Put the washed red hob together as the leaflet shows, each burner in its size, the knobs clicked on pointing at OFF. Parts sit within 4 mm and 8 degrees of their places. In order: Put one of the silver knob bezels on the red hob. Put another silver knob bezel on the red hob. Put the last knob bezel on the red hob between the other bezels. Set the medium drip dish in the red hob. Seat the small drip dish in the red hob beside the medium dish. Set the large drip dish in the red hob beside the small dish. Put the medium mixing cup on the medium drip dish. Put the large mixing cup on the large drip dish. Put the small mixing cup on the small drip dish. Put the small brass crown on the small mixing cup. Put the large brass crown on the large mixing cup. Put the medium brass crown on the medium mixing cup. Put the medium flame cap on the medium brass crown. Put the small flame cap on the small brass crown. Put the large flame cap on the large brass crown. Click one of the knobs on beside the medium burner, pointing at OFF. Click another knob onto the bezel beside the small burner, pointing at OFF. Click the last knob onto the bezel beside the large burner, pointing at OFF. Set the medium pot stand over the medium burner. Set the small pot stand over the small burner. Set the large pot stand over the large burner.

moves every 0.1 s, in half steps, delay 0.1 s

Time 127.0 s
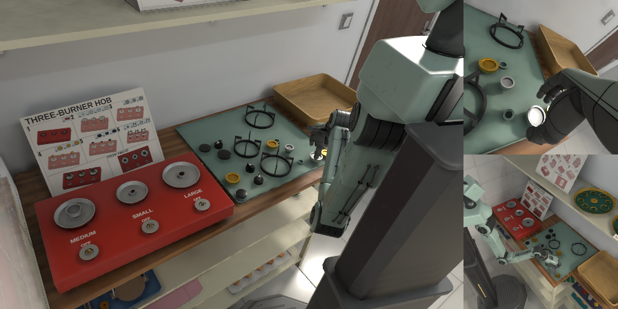C540 R606704512500600500511500599066t519513648i531598650m508599650r487549580e590688409

hold
hold
hold
hold
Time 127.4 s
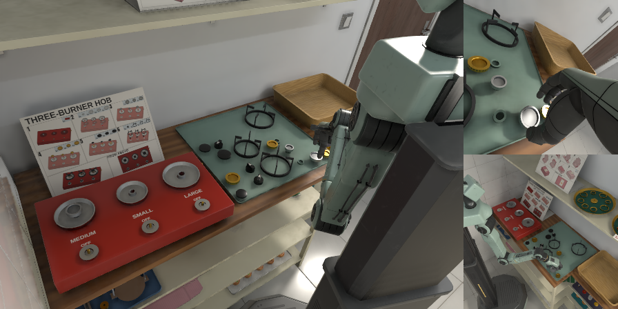C540 R609705514500600500512500599066t519513648i531598650m508599650r487549580e591688410

R500510500
R500520498
R498530498
R500534500
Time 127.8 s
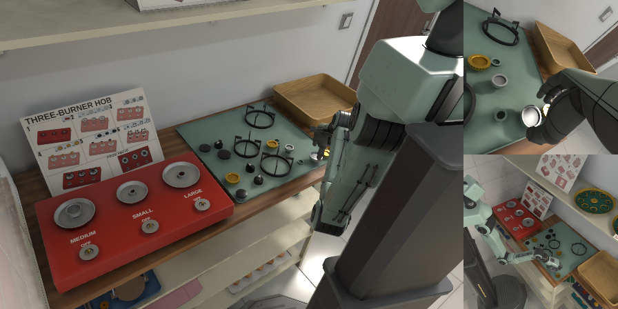C540 R609707514500600500512500599066t519513648i531598650m508599650r487549580e591688409

R500532500
R500526500
R500518500
R500512500
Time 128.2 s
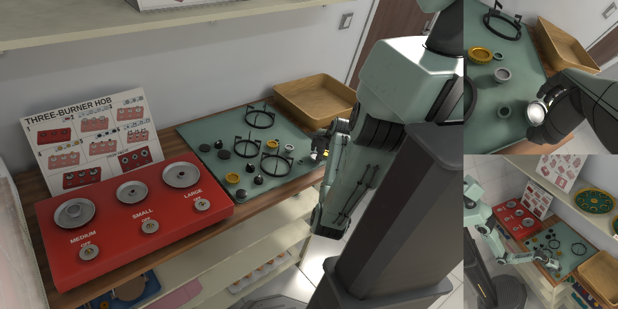C540 R608714514500600500513500599066t519513648i531598650m508599650r487549580e590688406

hold
hold
hold
Rt500504500i499496500m500497500
Rt500506500i499495500m500495500
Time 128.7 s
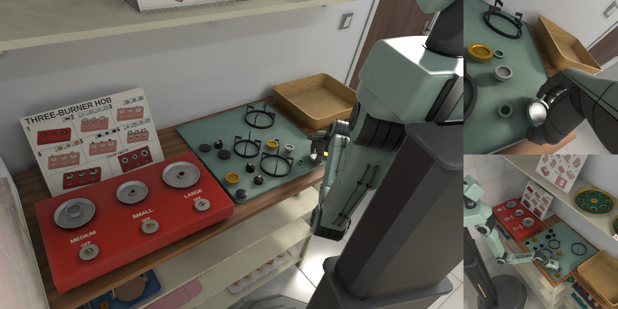C540 R609715514500600500513500599066t519513648i531598650m508599650r487549580e590689406

Ri500495500
Rt500504500i500495500m500495500
Rt500504500i500495500m500495500
Ri500495500m500495500
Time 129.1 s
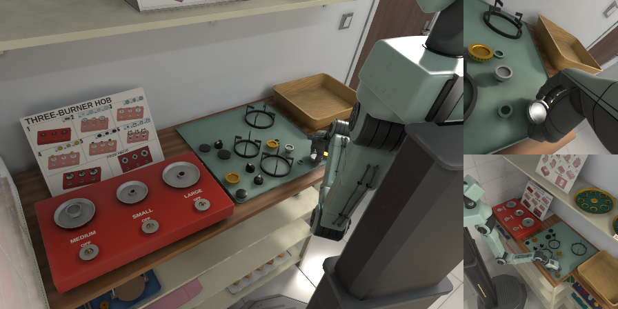C540 R608715514500600500513500599054t520519648i531592650m508593650r487549580e590689405

Rt500504500i500495500m500495500
Rt500499500i501500500m500495500
Rt500502500i500499500m500499500
Rt501510499i499495499m500497499r500500498
Rt501519497i499491498m500494498r500500496
Rt501520496i499491498m500492497
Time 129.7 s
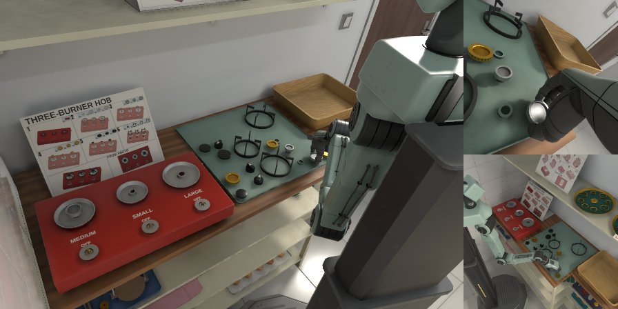C540 R609715514500600500513500599049t520520649i531588650m508588650r487549579e590689406

R498490500t501520496i499489498m500490497r500500496
R498470498r500500497
R486452495r500500497
R465444486500496500500r500501497
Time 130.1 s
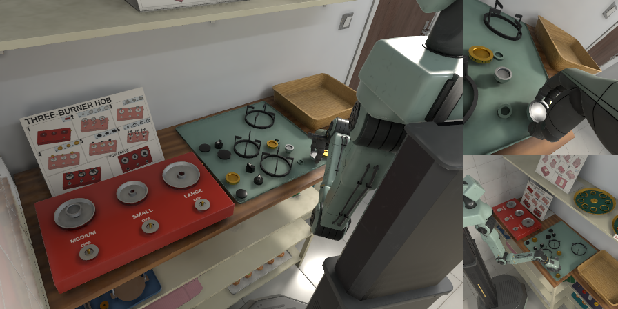C540 R608712514500600500513500599046t519522648i531588650m508588649r487549574e590688406

R443444479500494500500
R426448472498492500500r500501497
R416452467498490500500
R412458465498490500500r500501497
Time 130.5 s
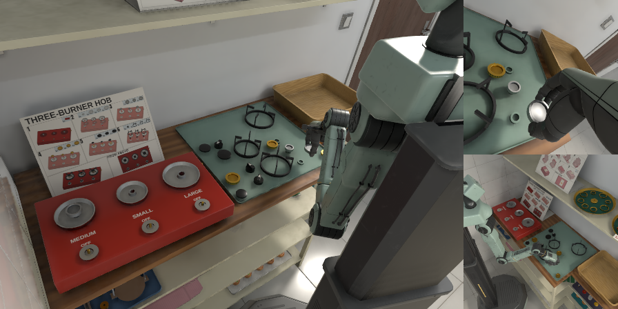C540 R597700509500600500509500600046t519522648i531588650m508588649r487550571e588688406

R408468465498490500500
R404482463500490502500
R404492461500490502500r499501499
R404496461498490502500
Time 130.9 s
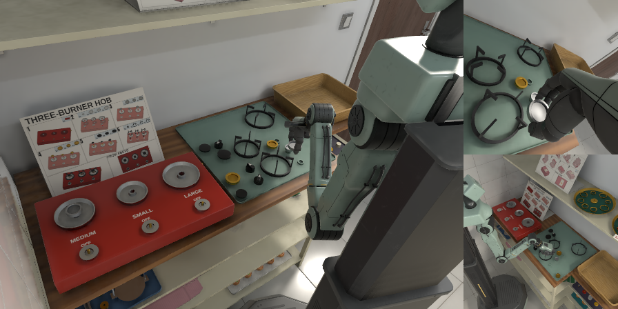C540 R576693501501600501501499600046t519522648i531588650m508588649r487551568e585689403

R402496463498490502500
R402496463498490502500
R404496463498490502500
R404494463500490500500
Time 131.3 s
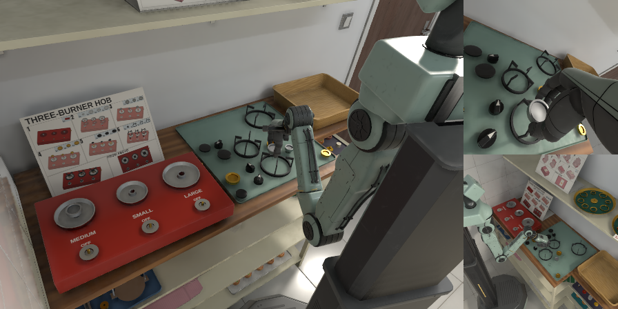C540 R555692493500600500494500600046t519522648i531588650m508588649r486552568e583689400

R404494463500488500500
R404494461498488502500
R404496461498490502500
R404496463500490502500
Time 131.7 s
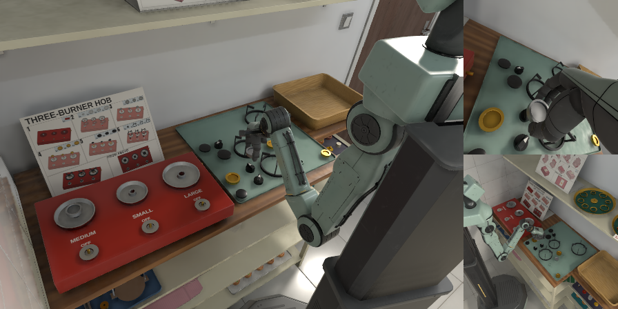C540 R533691484501600500486500599046t519522648i531588650m508588649r486552568e580689401

R404494463500490502500
R404494463498490502500
R404494463498488502500
R404494463498488502500
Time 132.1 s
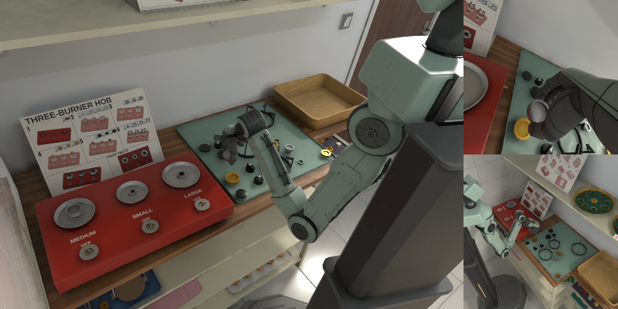C540 R512690476501600500479500598046t519522648i531588650m508588649r486552568e572688404

R404494463498490500500
R404494463500490500500
R408494465500490502500
R416494467500490502500
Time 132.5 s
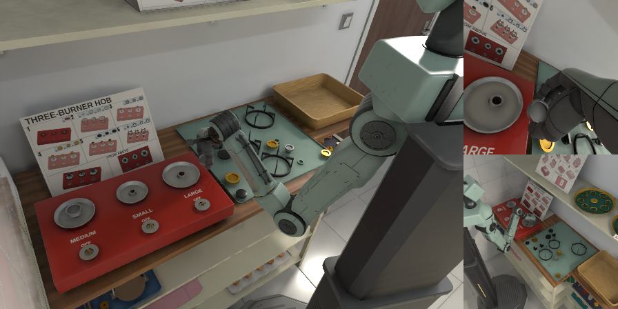C540 R490689467501600500471500596046t519522648i531588650m508588649r486552568e561685407

R430496472498492502500
R447496479498494502500
R465496488
R486498495
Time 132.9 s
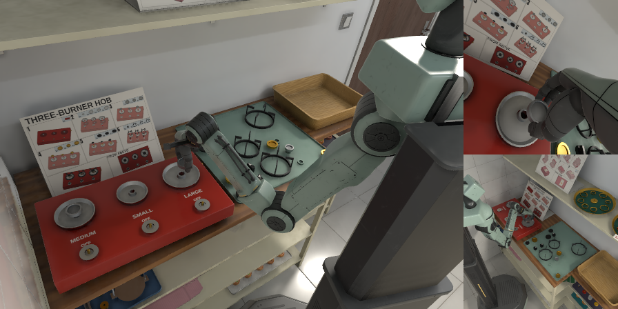C540 R474688461501600500465500594046t519522648i531588650m508588649r486552568e551682407

hold
hold
hold
R500522500
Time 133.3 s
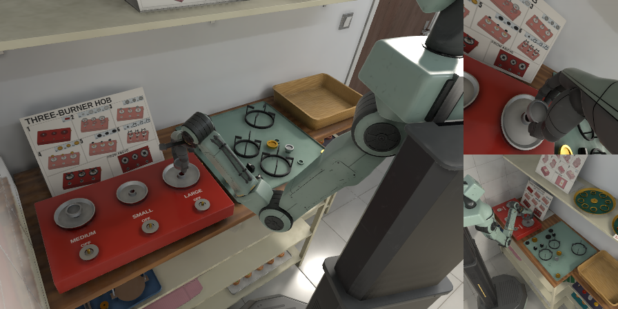C540 R472688460500600500465500594046t519522648i531588650m508588649r486552568e550682407

R500544500
R502544500
R502530502
R500522500
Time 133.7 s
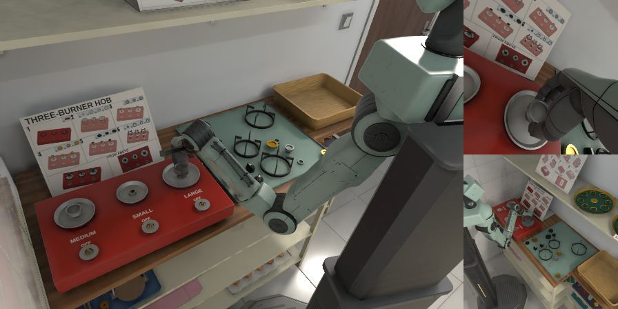C540 R472695460500600500465500594046t519522648i531588650m508588649r486552568e554683406

R500516500
hold
hold
hold
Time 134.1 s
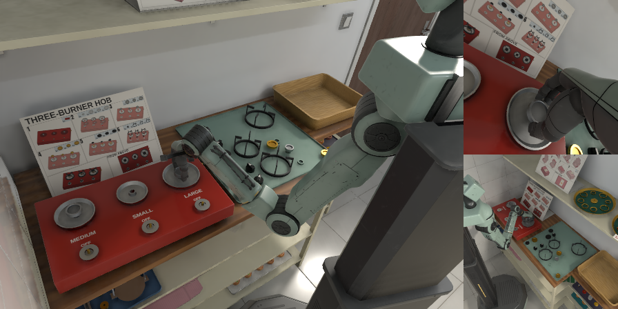C540 R472698460500600500465500594046t519522648i531588650m508588649r486552568e555684405

Rt502515498i499492499m500493499
Rt501505500i500497500m500498500
Rt500499500i500501500m500501500
hold
Ri500501500
Rt500499500i500501500m500501500
Rt500498500i500503500m500503500
R500496500t500493500i500508500m500508500r500499503
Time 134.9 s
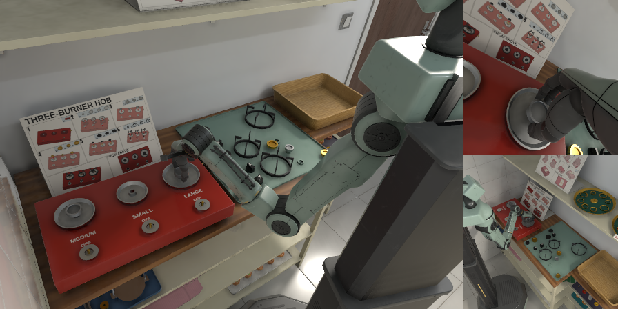C540 R472698460500600500465500594050t520520649i531590650m508589650r486552568e555684405

R502480500t500494500r500499506
R506464504t500497500r501499506
R527462517500502500500i499501500r501499507
R552472531500506498500r500499506
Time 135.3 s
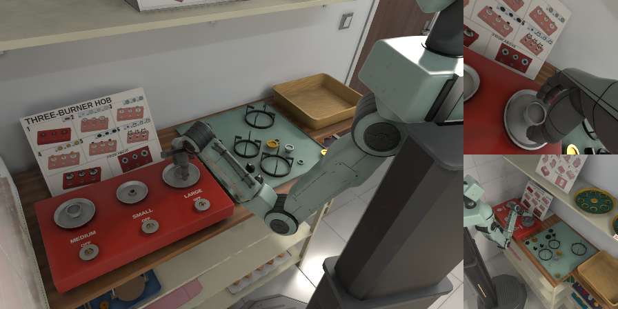C540 R472694461500600500465500594064t519514649i531597650m508597650r486550573e554683406

R572488542500508498500r500498505
R585502549500508500500r500499503
R591508553500508500500
R591508553500508500500
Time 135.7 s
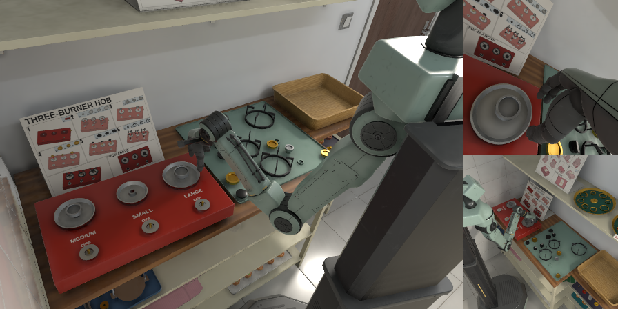C540 R487691470500600500470500595063t519515649i530597650m508597650r486548579e560685408

R589508553500508500500
R589508553502508498500
R589508553502508498500
R589508553500508500500
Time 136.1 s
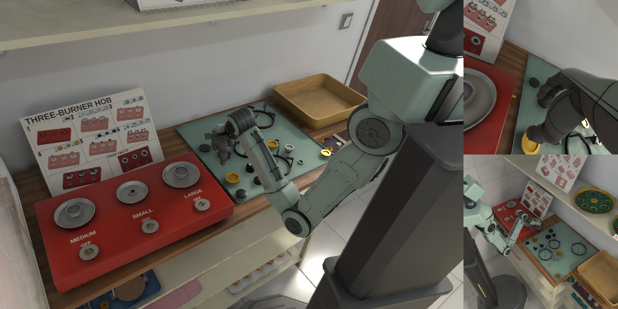C540 R508692482500600500475500597063t519515649i530597650m508597650r487548580e570687407

R589508553500510500500
R591506553502510498500
R591508553502508498500
R589508553502508498500
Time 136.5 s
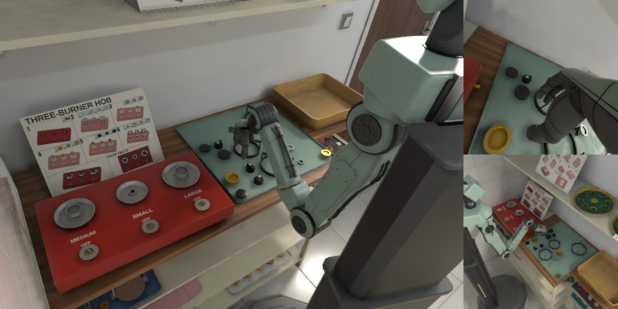C540 R528694494500600499482501598063t519515649i530597650m508597650r487548580e576688408

R589508553502508498500
R589506553500508500500
R589508553500510500500
R589508553502510498500
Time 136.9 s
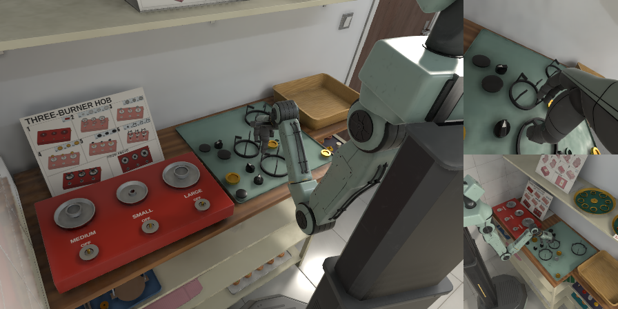C540 R548696506499600499488501599063t519515649i530597650m508597650r487548580e580688410

R589510553502508498500
R587514553502508498500
R579524548502508498500
R568530540502508500500
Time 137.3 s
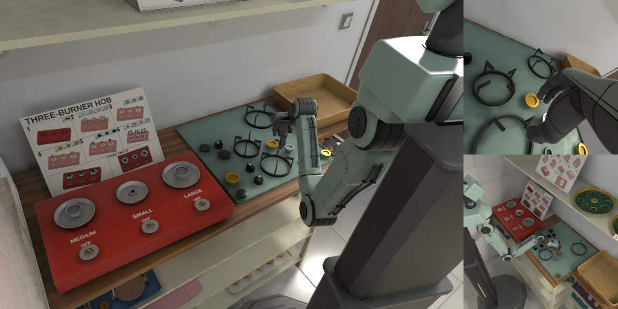C540 R568698518500600499494501600063t519515649i530597650m508597650r487548580e583687416

R552528531
R537522522500504498500
R519512511
hold
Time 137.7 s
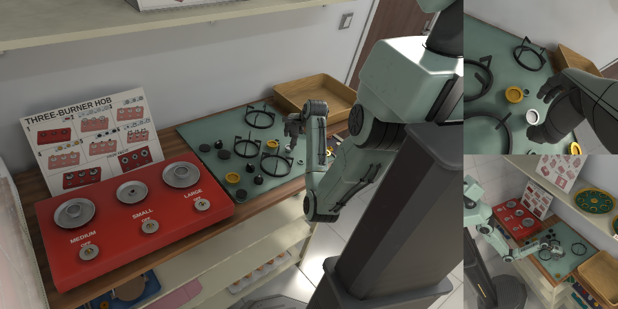C540 R581704525500600499498501600063t519515649i530597650m508597650r487548580e586686419

hold
hold
R500500500
hold
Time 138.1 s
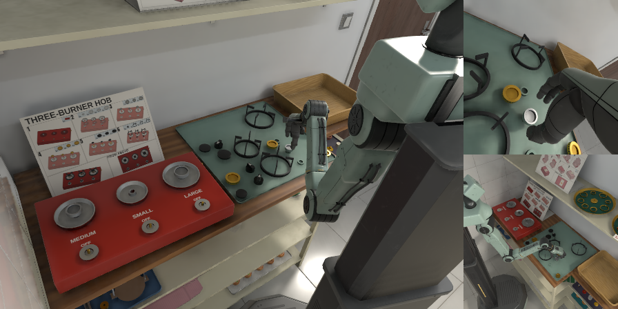C540 R581705525500600500499500600063t519515649i530597650m508597650r487548580e586686419

R500504500t500504500i500497500m500497500
R500512500t500505500i500495500m500495500
R500524500t500505500i500495500m500495500
R500534500t500501500i500499500m500499500
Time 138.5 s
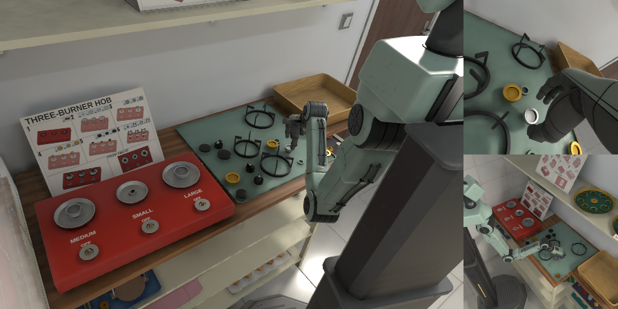C540 R581707526500600500499500600056t519518649i530594650m508594650r487548580e586686418

R500536500t501514498i500493499m500494498r500500499
R500528500t500501500i500498500m500499500r500500501
R500520500t500504500i500497500m500498500r500499500
R500514500t499495501i500502500m500501501r500500501
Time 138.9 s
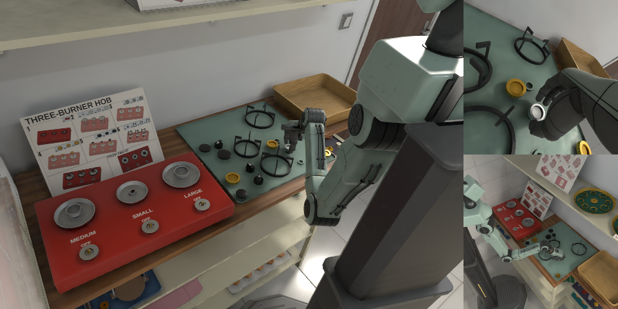C540 R581714526500600499499501600045t520525648i530589650m508590649r487548580e586687416

R500508498
hold
Rt500499500
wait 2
Rt500504500i500497500m500497500
Rt500505500i500496500m500495500
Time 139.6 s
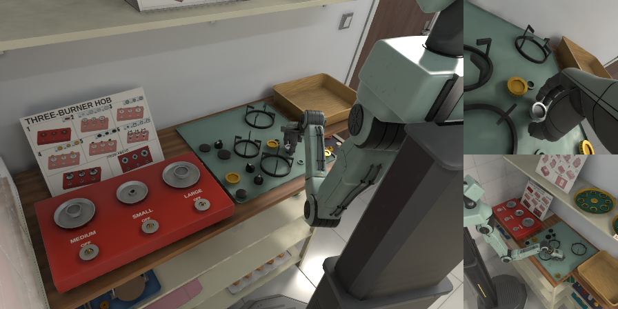C540 R581715526500600500499500600050t519522649i530591650m508591650r487548580e586687415

Rt500505500
Rt500504500i500496500m500495500
Rt500504500i500496500m500495500
Rt500504500i500496500m500495500
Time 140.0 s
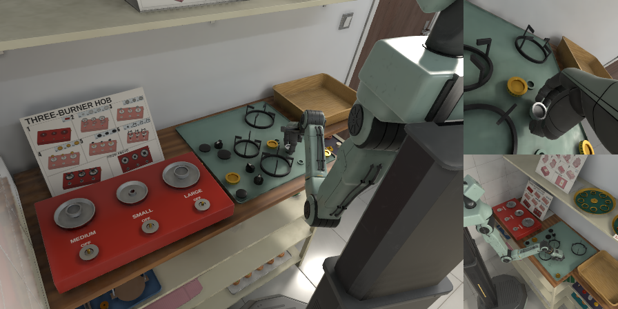C540 R581715525500600500499500600038t520527649i530585650m508585650r487548580e586687415

Rt500504500i500496500m500495500
Rt500501500i500496500m500495500
Rt500499500i500496500m500501500
Rt500505499i500499500m500498499r500500499
Rt501514497i500498499m500496498r500500497
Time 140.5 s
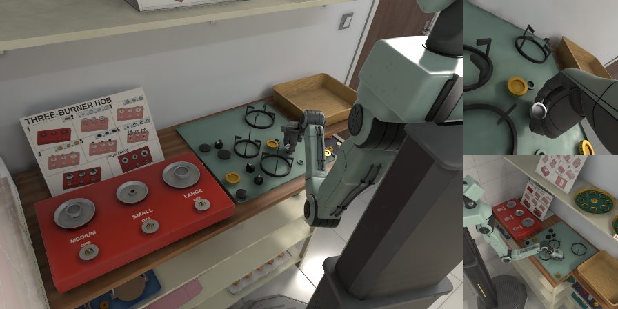C540 R581715526500600500499500600033t519528649i531581650m508580650r487548580e586687415

Rt502520495i499495498m500492497r500500496
R500490500t501514497i499495499m500493498
R498470500i499494499m500492498r500500496
R492446496
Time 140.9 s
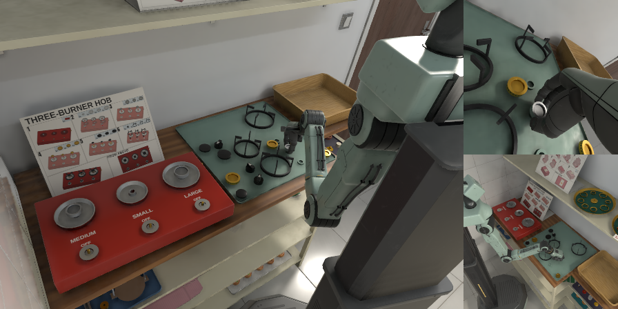C540 R581714525500600500499500600030t520532648i531582650m508581650r487548577e586687415

R481430489t501513497i499493498r500500497
R463424478500498500500t501515496m499491497r500501497
R444430467500496500500t501517496i499492498r500501497
R427448456t501518495i499492498m500490496r500501497
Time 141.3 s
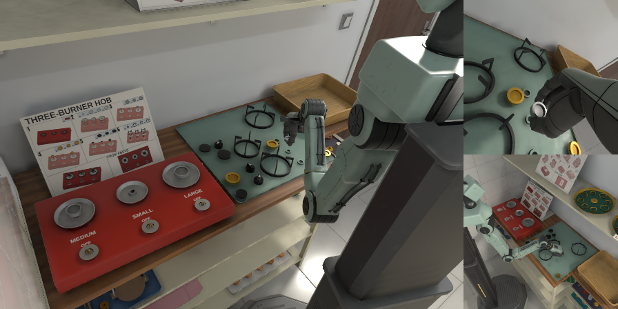C540 R577700523500600500498500600030t520532648i531581650m508580650r487549573e585686418

R415470449498496500500r500501497
R409486445498496500500r500501497
R409492445498496500500
R409492445498496502500r500502498
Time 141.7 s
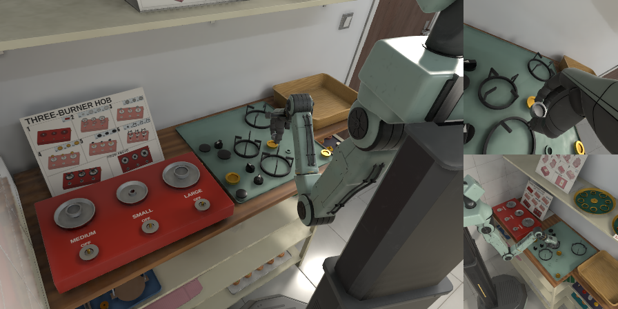C540 R559692512501600500496500600029t520532648i531581650m508580650r487550569e581687415

R407492445500496502500
R407492443500496500500
R409492445498494500500
R409492445
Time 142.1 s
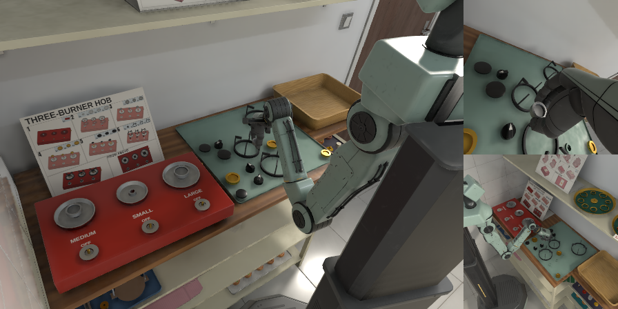C540 R538690499501600501493499600029t520532648i531581650m508580650r486552567e576687410

R409490445498496502500
R409490445498496502500
R409492445498496502500
R409492447500496500500
